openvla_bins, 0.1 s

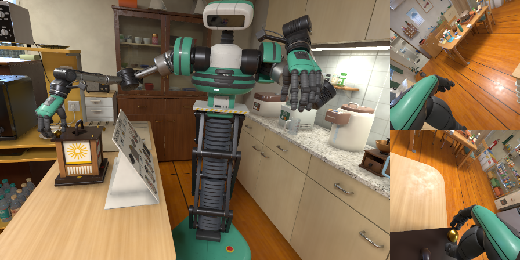R -527 8 837, -3 88 47, -36 43 -83, 35, tips 15 22 124, 24 72 125, 7 72 125, -10 40 62, -21 39 57. L 257 -77 593, -6 95 32, 10 -31 95, 96, tips 15 12 123, 21 -106 124, 4 -106 125, -13 -107 122, -28 -104 102. Base. Camera 1367, 6 -95 -32

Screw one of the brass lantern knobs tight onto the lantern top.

128 128 128 130 88 115 94 128 128 128 128 128 128 128 128 128 128 128 128 128 128 128 128 128 128 128 128 128 255 128 128 128 128 128 128 128 128 128 128 128 128 128 128 128 128 128 128
